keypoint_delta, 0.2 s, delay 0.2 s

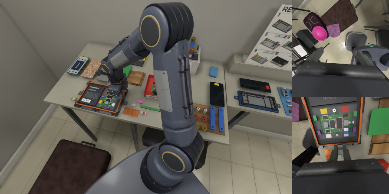R -131 617 432, 0 100 0, 25 0 97, 15. L -507 309 -65, 0 100 0, 81 0 59, 110. Base. Head -36 56. Camera 674, 0 83 56, 100 0 0

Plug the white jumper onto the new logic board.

R448520472503500515495500486 L499500500500501499500501499 B500500500
